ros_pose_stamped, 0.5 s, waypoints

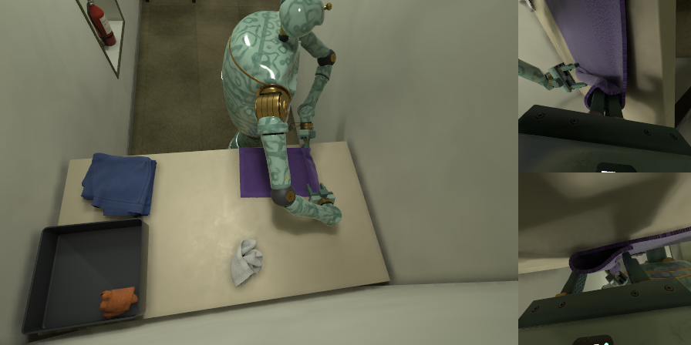R 342 -304 21, -23 83 -50, -96 -26 1, 61. L 288 -127 32, 23 -81 -54, 40 58 -70, 4. Base. Camera 20 -831 1186, 3 43 -90, 99 14 10
right_pose: {position: {x: 0.3420, y: -0.3042, z: 0.0207}, orientation: {x: -0.686, y: 0.528, z: 0.401, w: 0.300}}
right_gripper: {position: 0.0607}
left_pose: {position: {x: 0.2876, y: -0.1272, z: 0.0317}, orientation: {x: 0.133, y: 0.868, z: -0.436, w: 0.197}}
left_gripper: {position: 0.0040}
base: {forward: 0.0000, left: 0.0000, turn_left: 0.000}

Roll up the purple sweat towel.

right_pose: {position: {x: 0.3395, y: -0.3052, z: 0.0209}, orientation: {x: -0.686, y: 0.528, z: 0.401, w: 0.300}}
right_gripper: {position: 0.0369}
left_pose: {position: {x: 0.2876, y: -0.1272, z: 0.0317}, orientation: {x: 0.134, y: 0.868, z: -0.436, w: 0.197}}
left_gripper: {position: 0.0023}
